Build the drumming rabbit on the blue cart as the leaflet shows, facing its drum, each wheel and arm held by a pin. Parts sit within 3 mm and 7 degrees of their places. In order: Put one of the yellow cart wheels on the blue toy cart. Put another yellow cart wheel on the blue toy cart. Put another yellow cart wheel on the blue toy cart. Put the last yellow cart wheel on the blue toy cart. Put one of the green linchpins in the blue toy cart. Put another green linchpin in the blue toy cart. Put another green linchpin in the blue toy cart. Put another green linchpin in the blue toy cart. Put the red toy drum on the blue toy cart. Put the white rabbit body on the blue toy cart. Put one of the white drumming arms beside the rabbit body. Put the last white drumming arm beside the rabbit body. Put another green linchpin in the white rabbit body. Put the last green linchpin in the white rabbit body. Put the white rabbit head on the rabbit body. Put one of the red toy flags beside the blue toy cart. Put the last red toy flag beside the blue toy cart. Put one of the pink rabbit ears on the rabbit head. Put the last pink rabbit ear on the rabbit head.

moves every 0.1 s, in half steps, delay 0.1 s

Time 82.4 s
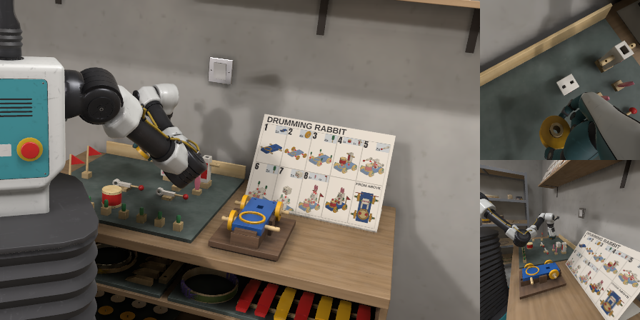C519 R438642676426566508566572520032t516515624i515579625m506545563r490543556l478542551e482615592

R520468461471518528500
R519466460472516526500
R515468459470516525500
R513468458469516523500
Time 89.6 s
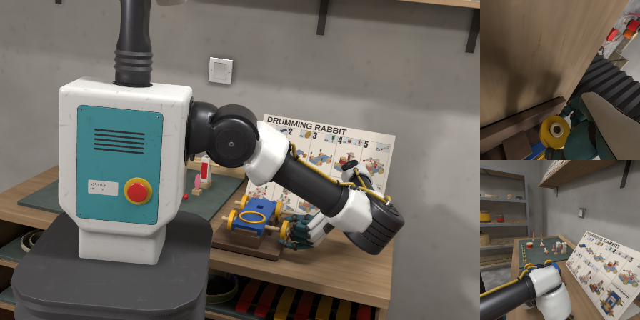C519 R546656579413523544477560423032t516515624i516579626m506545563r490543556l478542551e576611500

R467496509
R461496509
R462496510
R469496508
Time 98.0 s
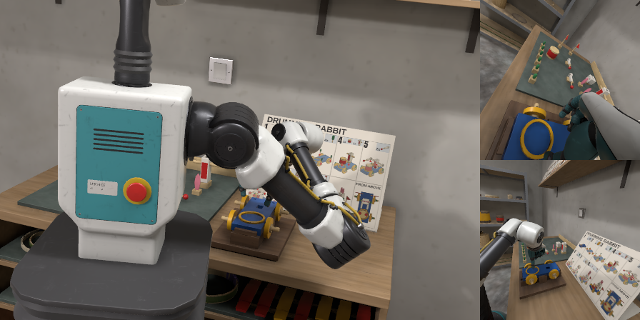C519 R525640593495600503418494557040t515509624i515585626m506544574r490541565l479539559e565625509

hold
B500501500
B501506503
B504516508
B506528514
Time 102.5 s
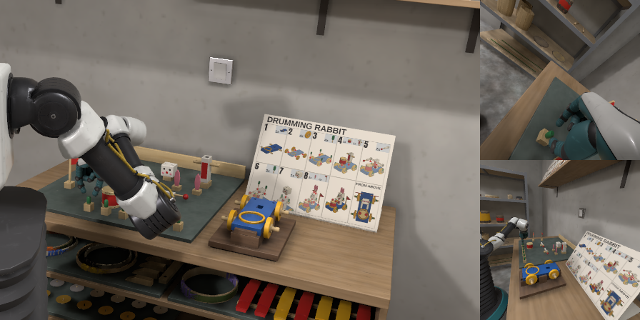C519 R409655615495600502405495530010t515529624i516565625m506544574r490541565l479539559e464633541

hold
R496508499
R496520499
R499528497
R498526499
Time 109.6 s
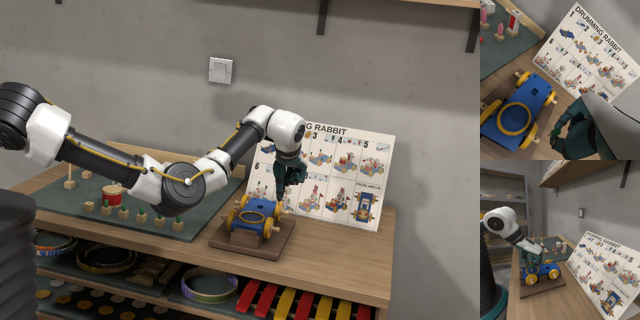C519 R541633583500600494529506596002t515534624i516558626m506544572r490541564l478539557e479606511

R494502498
R492514499
R492536497
R494556498502500501500
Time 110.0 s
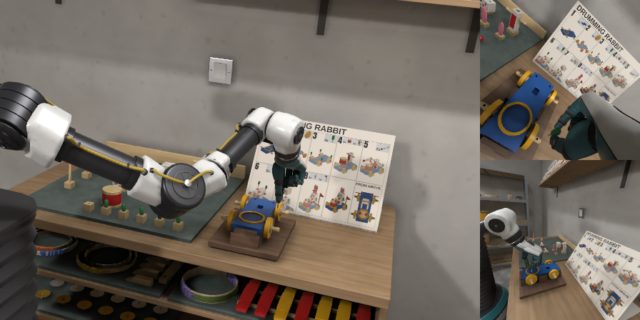C519 R540636583500600494529506596002t515534624i516558626m506544572r490541564l478539557e478607510

R496556499
R496544499
R496522499
hold
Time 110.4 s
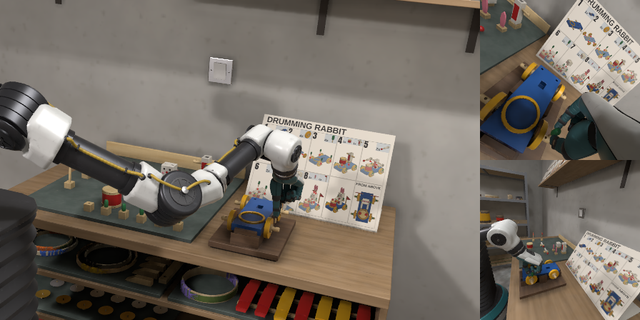C519 R540646583499600494529506596002t515534624i516558626m506544572r490541564l478539557e477611509

hold
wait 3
R498494495
hold
hold
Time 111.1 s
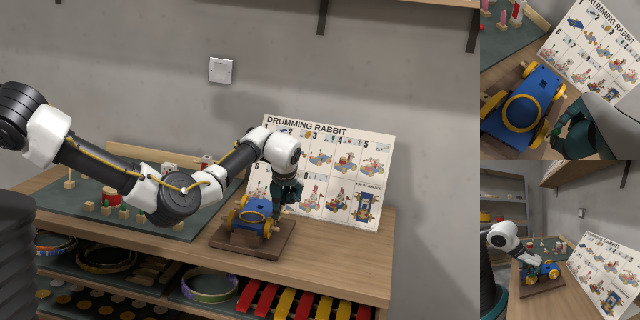C519 R540646583499600494529505596002t515534624i516558626m506544572r490541564l478539557e477610509

hold
R496498499
R497502497501502498500
R497504497
R499502497
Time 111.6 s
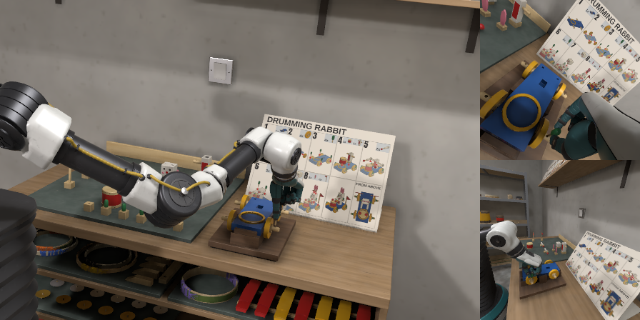C519 R540646582500600495529505595002t515534624i516558626m506544572r490541564l478539557e477611508

R498502499
R498502499
R496502499
hold
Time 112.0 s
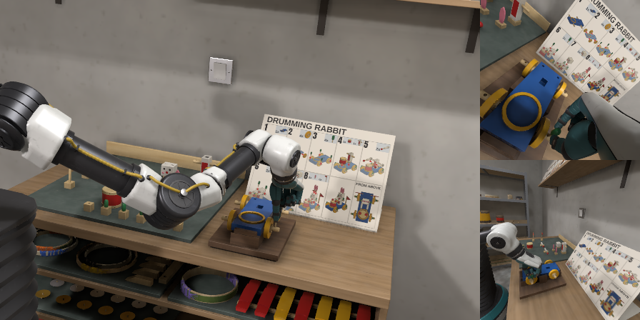C519 R540648583500600495530505595002t515534624i516558626m506544572r490541564l478539557e476611508

hold
hold
R497502497
R497510497501500498500
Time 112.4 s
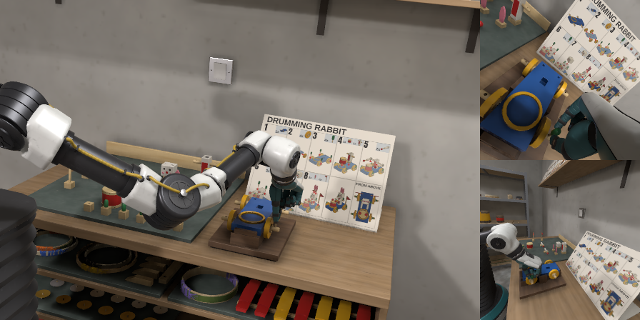C519 R540648583500600495530505595002t515534624i516558626m506544572r490541564l478539557e476611508

R494516498499500497500
R494514498
hold
R497500497501500498500
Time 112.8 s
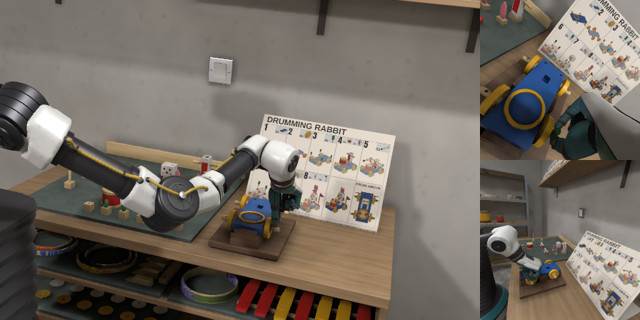C519 R540651582501600494530505595002t515534624i516558626m506544572r490541564l478539557e476613508

hold
hold
R498496499
hold
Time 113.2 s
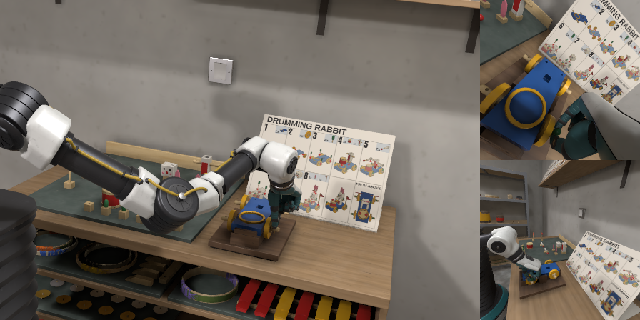C519 R540652582502600495530505595002t515534624i516558626m506544572r490541564l478539557e476613507

hold
Rt501502500i500498500
Rt500501500i500499500
Rt500499500i500501500
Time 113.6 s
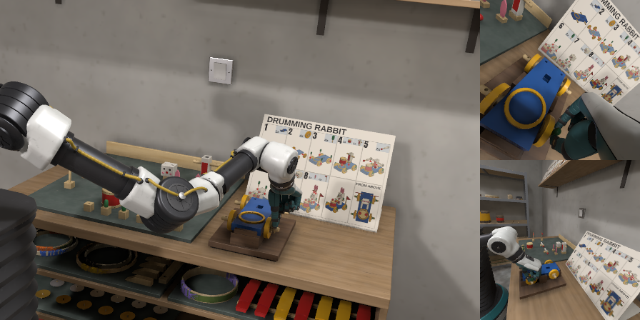C519 R540652582502600495530505595002t515534624i516558626m506544572r490541564l478539557e475613508

Rt500496500i500503500
Ri500504500
Ri499504500
Rt500499500i499503500m500500501r500500501l500500501
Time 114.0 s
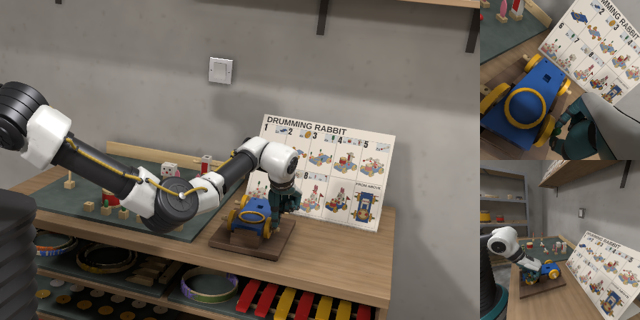C519 R540652582502600494530505595007t515530624i516561626m506544572r490541564l478539557e475613508

Rm500500502r500500502
Rl501500502
hold
R497494497r500500501
R496492494m500500501
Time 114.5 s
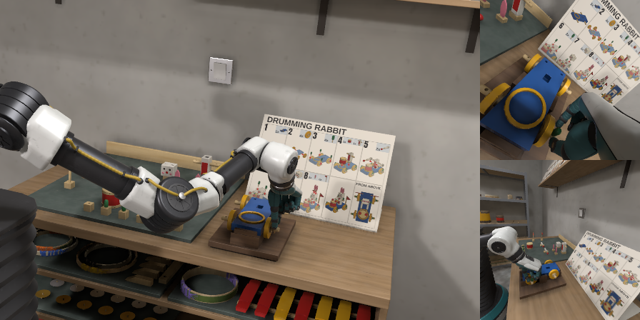C519 R540652582502600494530505595008t515530624i515563626m507544574r490541565l479539559e476613507

R494490492
R494490492
hold
R495496496
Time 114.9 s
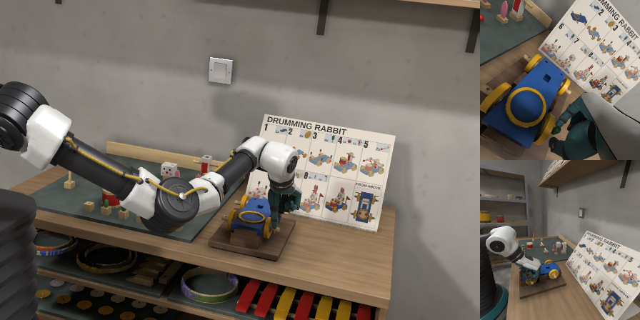C519 R540651581502600495530505595009t515530624i515563626m507544574r490541566l479539560e476613505

hold
hold
hold
hold
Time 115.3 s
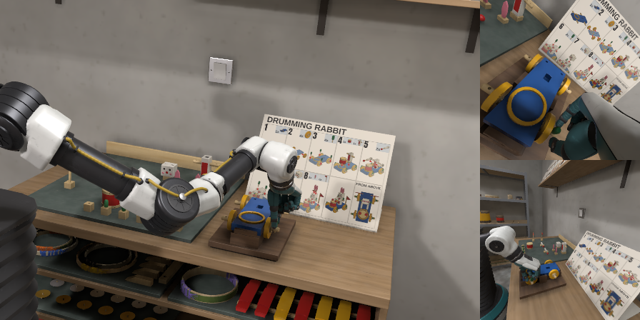C519 R539651581502600494530505595009t515530624i515563626m507544574r490541566l479539560e476613505

R498474499t500499500i500502499
R493452502
R462442510i500502500
R424452515502500501500
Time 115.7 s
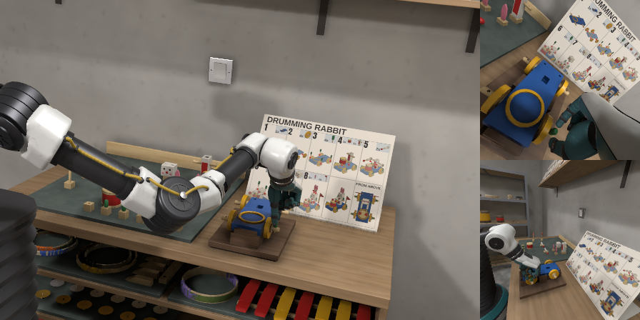C519 R539646582502600495530505595010t515529624i515564625m507544575r490541566l479539560e477611504

R395464520504500499500
R384474522506500500500
R379488525
R378504527504498501500
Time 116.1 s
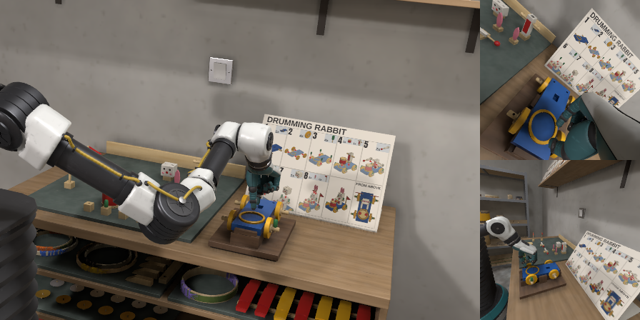C519 R519639586503600498530502595011t515529624i515565626m507544575r490541566l479539560e476615495

R377518528504498501500
R382528526506500502500
R382532526
R385534525504500501500
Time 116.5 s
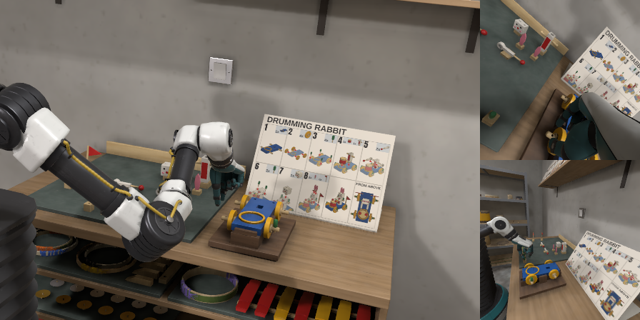C519 R496644591502600501529499596011t515529624i515565626m507544575r490541566l479539560e465628498

R384532527504498501500
R382534526504498499500
R385536525
R395538522503500499500
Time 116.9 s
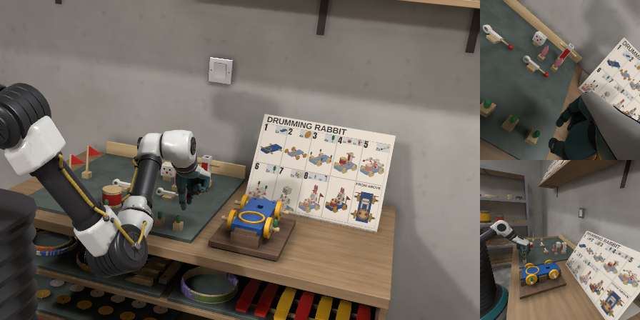C519 R474651596502600504529496596011t515529624i515565626m507544575r490541566l479539560e441644507

R427542514502500501500
R461546507502500501500
R491532501
R498512499
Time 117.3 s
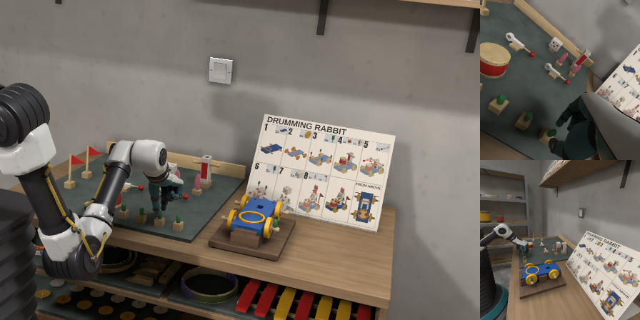C519 R461660599502600505529495596011t515529624i515565626m507544575r490541566l479539560e426649509

hold
hold
hold
hold
